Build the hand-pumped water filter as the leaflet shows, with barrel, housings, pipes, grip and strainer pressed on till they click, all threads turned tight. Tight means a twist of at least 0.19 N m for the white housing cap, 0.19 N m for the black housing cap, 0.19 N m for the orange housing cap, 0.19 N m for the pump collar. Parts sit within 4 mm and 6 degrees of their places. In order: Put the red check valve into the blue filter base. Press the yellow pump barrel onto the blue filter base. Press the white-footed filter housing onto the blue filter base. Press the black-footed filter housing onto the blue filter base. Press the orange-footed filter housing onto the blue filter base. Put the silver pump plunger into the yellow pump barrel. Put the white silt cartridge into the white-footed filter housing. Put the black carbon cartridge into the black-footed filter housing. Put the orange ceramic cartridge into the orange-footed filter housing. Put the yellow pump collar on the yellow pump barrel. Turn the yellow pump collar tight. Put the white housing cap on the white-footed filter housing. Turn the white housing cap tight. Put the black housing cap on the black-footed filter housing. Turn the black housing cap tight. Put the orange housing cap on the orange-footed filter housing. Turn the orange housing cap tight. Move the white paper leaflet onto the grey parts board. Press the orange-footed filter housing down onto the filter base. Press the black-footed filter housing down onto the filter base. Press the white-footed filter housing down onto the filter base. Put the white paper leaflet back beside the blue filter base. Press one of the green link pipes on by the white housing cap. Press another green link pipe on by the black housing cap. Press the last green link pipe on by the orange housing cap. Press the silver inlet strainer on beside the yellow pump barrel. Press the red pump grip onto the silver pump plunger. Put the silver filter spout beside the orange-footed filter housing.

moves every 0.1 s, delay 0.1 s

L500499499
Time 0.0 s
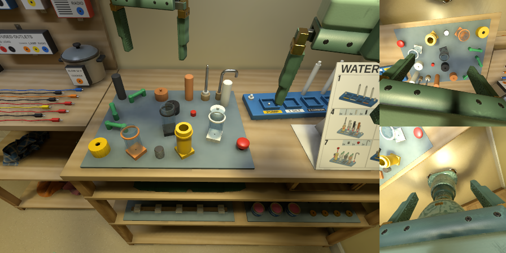C545 R549543299500600501594500467110e604498253 L485543340500600499405500532110e420505312

R500497499 L500496499e500495498
R499489498e499491498 L500490499e500484493
R499481498501500500500e498484496 L499481498e500473490
R499476498e497478495 L499475497501500500500e501469489
R500473498e495476495 L500472498e503469490
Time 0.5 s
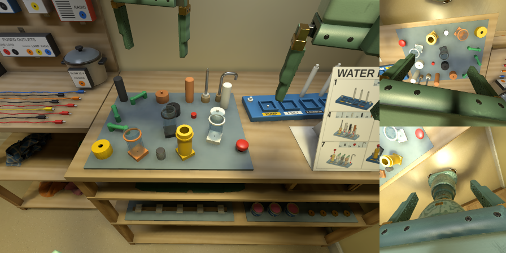C545 R549542300500600501594501467110e604499254 L485542342500600499405500532110e421504311

R500476499e496478496 L500476500e503473492
R500479501e496479497 L500479501e502476494
R500480501e496479497 L500480501e503477495
R500481500e497481497 L500482500e502478496
R500488500e499485499 L500489500e501483498
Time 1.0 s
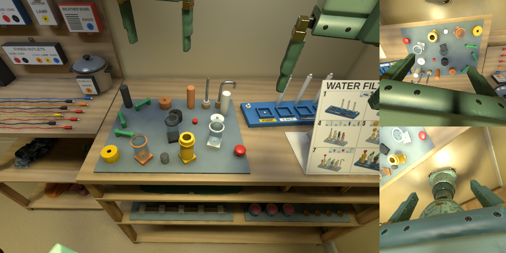C545 R551542304500600501594501467110e603498256 L487541346500600500405500532110e424500311

R500496501499500500500 L500496500499500500500
L500500500
R500500500500500500500 L500500501500500500500
hold
R500499498
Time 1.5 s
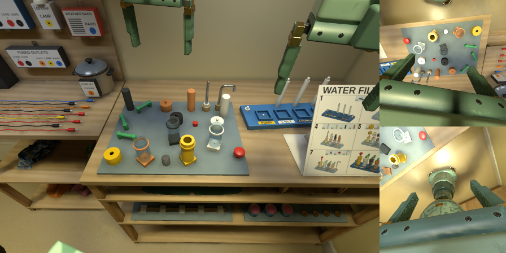C545 R551544306500600500594500467110e603498256 L487543348500600499405500532110e425500312

R503501497 L499500498500501500460
R510507491498500500500 L497505499500503500460
R517513484496500500500 L495508500499505500460
R520516480496500501500 L495508499499507500460
R521517477496500501500 L494509499499507501500
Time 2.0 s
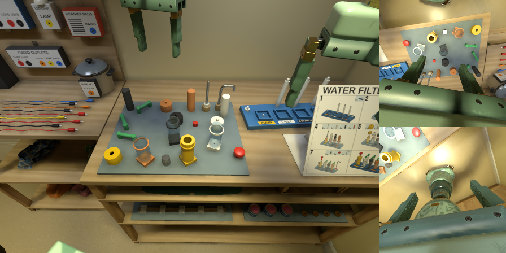C545 R556548301500600497594499467110e608500254 L486545347500600498407500538070e423501312

R522519474495501501500 L493512499499508501500
R523523472493501502500 L492514499499510501500
R524527468491502502500 L490516500499511501500
R526530462490503503500 L489517500498511501500
R525535455488504504500 L489517499498512501500
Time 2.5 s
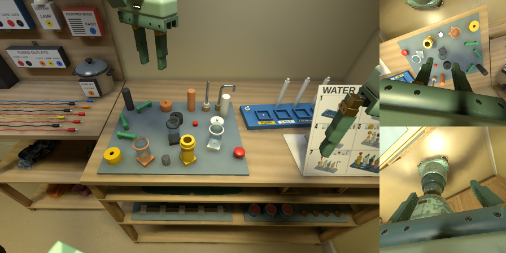C545 R571563283494598483593499464110e624512241 L480554347497600496417500556040e418508315

R524539449486506506500 L489518499499513502500
R521543443483508507500 L488519499499513502500
R516545437479510508500 L488520499498513502500
R508546432475512510500 L488520500498513502500
R501544431472513512500 L488520500499514502500
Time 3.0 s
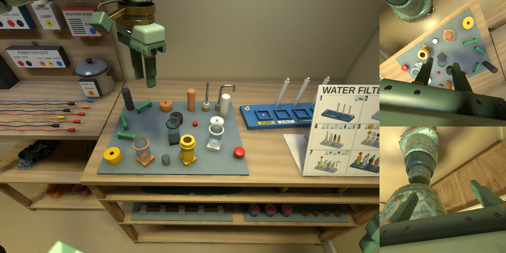C545 R580585254478587457587498451110e634527223 L475564347493600494432500573040e414515316

R495540432470514512500 L487520499499514502500
R489537437469514512500 L487520499499513502500
R484536442468514512500 L487520500499513502500
R481536447468513511500e498528496 L488520501499514502500
R480539451468511508500 L488520501499514502500
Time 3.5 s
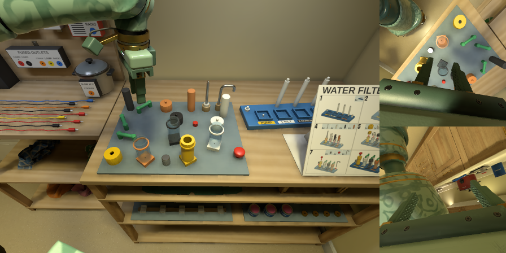C545 R573609216443537427573481434110e637548206 L467577348488599495456500590040e409525316

R479543451467509506500 L487520500499514502500
R476548451467507504500 L487520500499513502500
R472553452469505501500 L488520500500513503500
R469553455474504499500e471567510 L488519500500513503500
R468550458478503497500e465564492 L488518500499513502500
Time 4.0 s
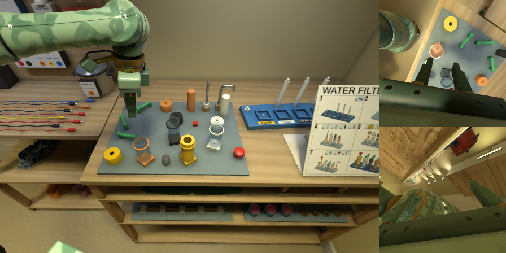C545 R559636190432486428567448447110e627579219 L460588348483598497481500598040e405532315

R467545459481503495500 L488517500500513502500
R466541460483502494500 L488518500500512502500
R468537463485501493500 L489518501500511502500
R471533466487501493500 L490517501500511502500
R475528470489500492500e463526477 L491515500500511502500
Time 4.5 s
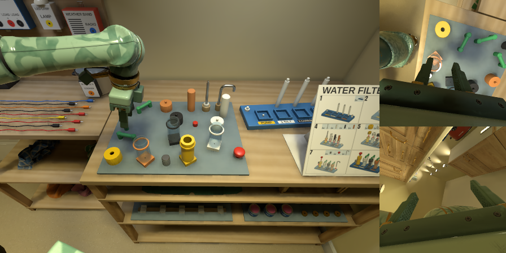C545 R543656171429471436560428465110e608602213 L455597348479598500502500600040e402538314

R477524472490500492500 L492514500500510502500
R479521474491499492500 L493511501501508502500
R481519477492499492500 L493510501501507501500
R484517480493499491500 L494509500500506501500
R486515483494499492500 L495508500500506501500
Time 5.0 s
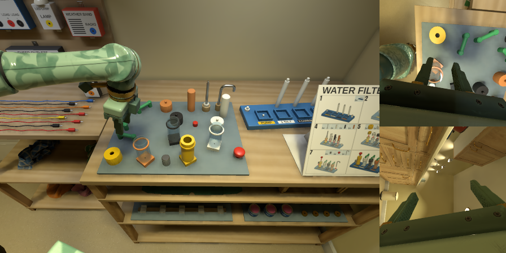C545 R531669155424470442548414482110e583616201 L450605349477597505520500598040e399543312

R492509490
L499501500
R501500500500500499500
hold
hold
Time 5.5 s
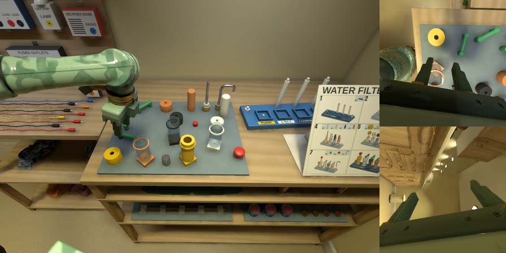C545 R529671153423472442544412485110e578617199 L450606349477597506523500597040e398544312

hold
B503499496
B509498490
B515497484
B520496479
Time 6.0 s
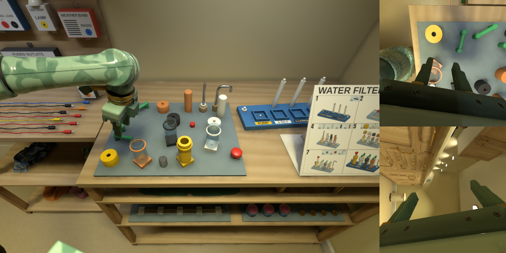C545 R529672153423472442544412484110e579617199 L450606349477597506523499597040e398544312

B525495474
B528494470
B530493468
B531492467
B531492466
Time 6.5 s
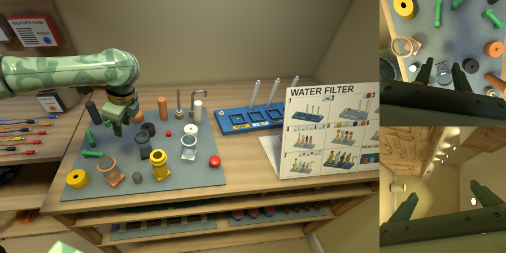C545 R529671153423472442544412485110e578617198 L450606349477597506523500597040e396544309

B530493467
B528494470
B525494473
B521495477
B517496482
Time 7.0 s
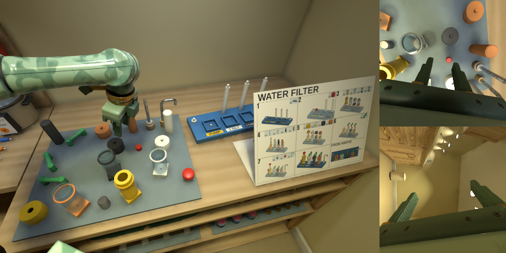C545 R529671153423472442544412485110e579617199 L450606349477597506523500597040e398544312

B511498489
B505499495
hold
hold
hold
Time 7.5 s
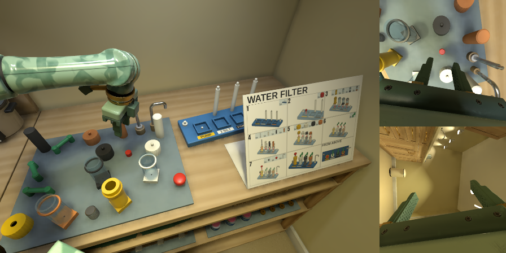C545 R529672153423472442544412484110e579617199 L450606349477597506523500597040e399544312

hold
hold
hold
L498510500500503501500
L497521502500506501500
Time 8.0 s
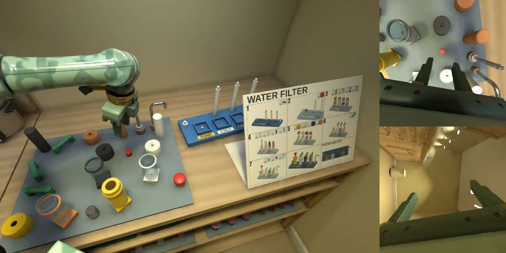C545 R529672153423472442544412484110e579617199 L450607349477597506523500597040e398544312

L496530503500508501500
L495535503501510502500
L495534503501510502500
L496528503501508501500
L497522502501506500500
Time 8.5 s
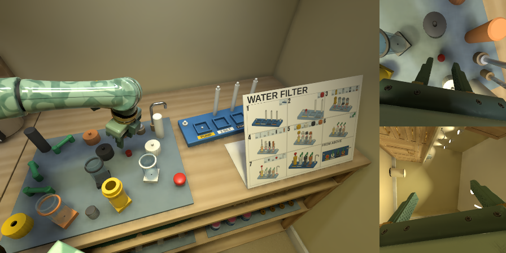C545 R529672153423472442544412484110e579617199 L447624350475596510539500592040e399552312

L498516501500504500500
L499508500500502500500
hold
L500499500
hold
hold
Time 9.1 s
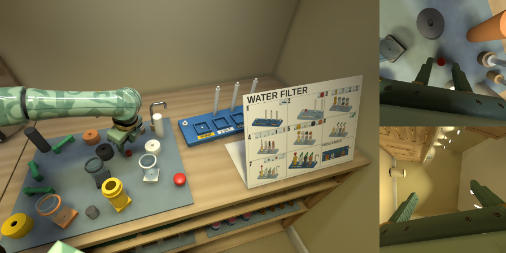C545 R529672153423472442544412484110e579617199 L446630351475596512543500590040e399555311

hold
L500508499
L499517499
L499519500
L500515500
L500508499
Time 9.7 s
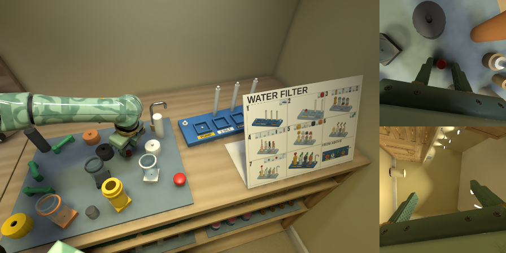C545 R529672153423472442544412484110e579617199 L446636351475596512543500590040e400558311

hold
hold
L500500500500500500473
hold
hold
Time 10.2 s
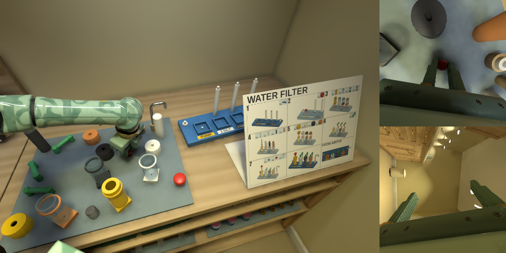C545 R529672153423472442544412484110e579617199 L446638351475596512543500590021e400559311

hold
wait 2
L503487501500501500504
L509473503500502500500
L521463508500506500500
L533458513500510500500
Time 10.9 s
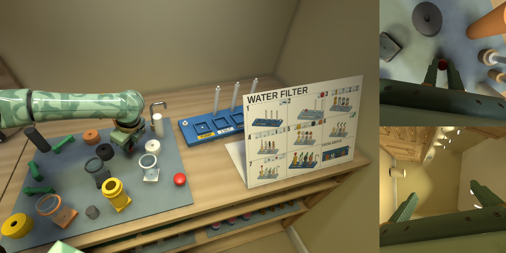C545 R529672153423472442544412484110e579617199 L449630352476596513546500589020e400556312

L540456517500513500500
L544459519500514500500
L550469521500516501500
L554482522500517501500
L556500523500518500500
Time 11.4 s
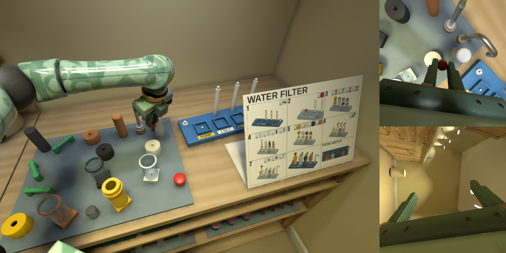C545 R529672153423472442544412484110e579617199 L477609363480596519570501571020e421549323

L557514524501518499500
L556521524501518500500
L554522522501518500500
L547520519502516499500
L538516516502513499500
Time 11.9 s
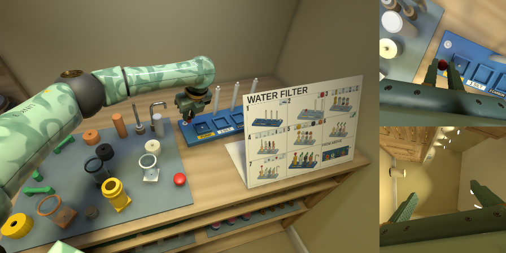C545 R529672153423472442544412484110e579617199 L506619375487596524590501544020e451558325

L528512512501509499500
L519509508501506500500
L509506504501504500500
L502502501
hold
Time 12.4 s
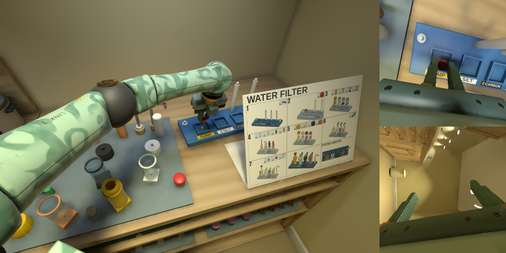C545 R529672153423472442544412484110e579617199 L516623379490596526594501534020e462560323

hold
L499508500500500499500
L499515500499500498500
L499514500
L500510499
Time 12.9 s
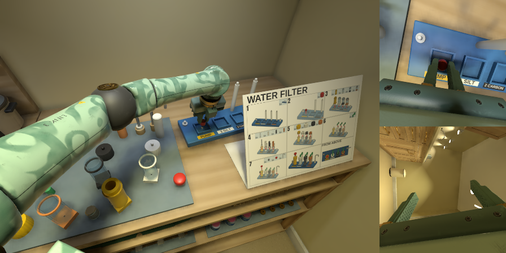C545 R529672153423472442544412484110e579617199 L515627379492596525594499534020e462562322

L500508499
L500507500
L499506500
L499505500
L500506499
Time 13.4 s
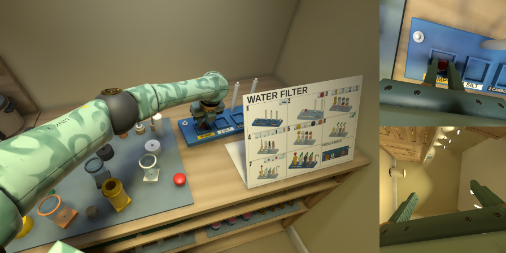C545 R529672153423472442544412484110e579617199 L515631379492596525594499534020e463564322

L501506500
hold
hold
hold
L500501500500500500510
L500501500500500500506
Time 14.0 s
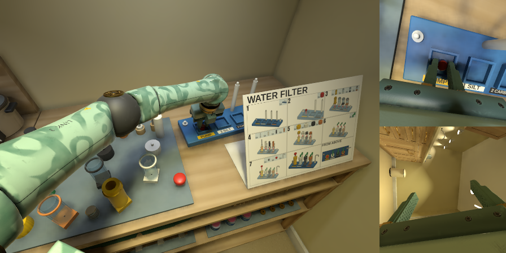C545 R529672153423472442544412484110e579617199 L515633379491596525594499534020e464565321

hold
hold
hold
hold
L500497500
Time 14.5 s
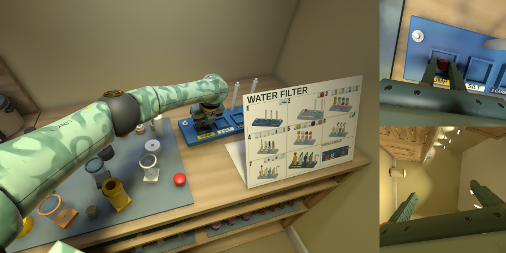C545 R529672153423472442544412484110e579617199 L515633379492596525594499534026e464565321

L500491500e497492503
L497482497500497500500
L490473490501491500500
L480470479501482500500
L468474466502472501500
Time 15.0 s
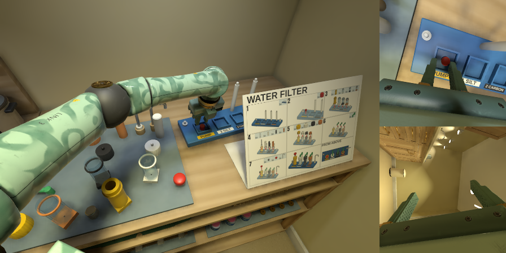C545 R529672153423472442544412484110e579617199 L512624376489596525590499543026e459561323

L461477458502466502536e460480507
L459479455501464502500e464474505
L459479454500463502500
L459479454500462502500
L459482453500462503500
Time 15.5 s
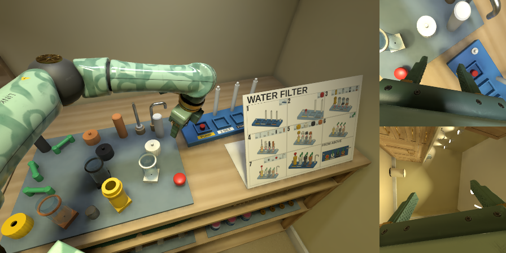C545 R529672153423472442544412484110e579617199 L489610350472595514539498592062e434546326

L459486452499462503500
L459491451498461503500
L459496450498461503500
L459499450498461503500
L460500451498461503500
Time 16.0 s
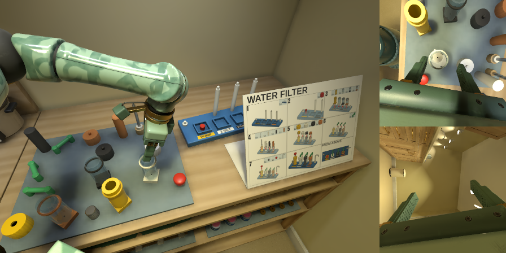C545 R529672153423472442544412485110e579617199 L469606327465593493476499597062e421535323

L465500455497464502500
L472501462497471502500
L479502471498478502500
L485504480498484501500
L491505488499490500500
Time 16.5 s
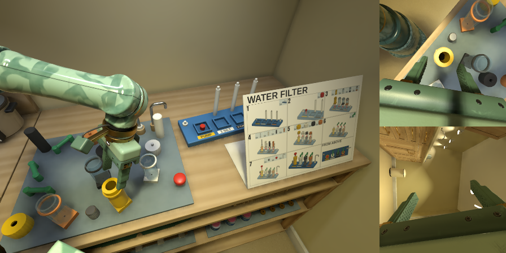C545 R529672153423472442544412484110e579617199 L453607307472592472429499570062e401533314

L496503495
hold
hold
L496506500499500501500
L493512501
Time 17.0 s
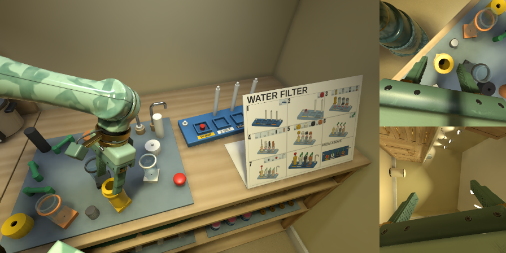C545 R529672153423472442544412484110e579617199 L451609305474592470425500566062e398534311

L495513501499500500500
L499512500
L500509499
L500506500
L500503500
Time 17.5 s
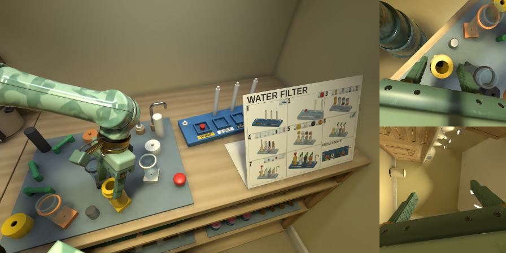C545 R529672153423472442544412484110e579617199 L450615305473591468425500566062e397538311

hold
hold
L500500500500500500470
hold
hold
hold
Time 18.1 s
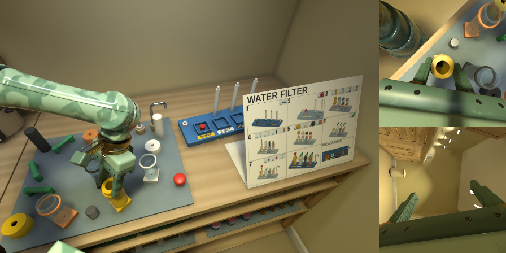C545 R529672153423472442544412484110e579617199 L450616305473591468425500566044e398538311

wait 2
L501488501500501500500
L503475503500503500500
L507463507500506500500
L510453512500510500500
L513448516500513500500
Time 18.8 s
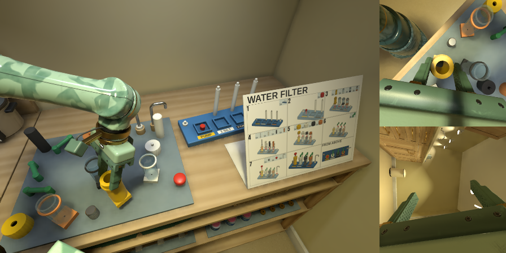C545 R529672153423472442544412484110e579617199 L451606306472591470428501569044e398533311

L516449519500516501500
L523459527500522501500
L530472537500529500500
L535486544500534500500
L538497546501536500500e542509519
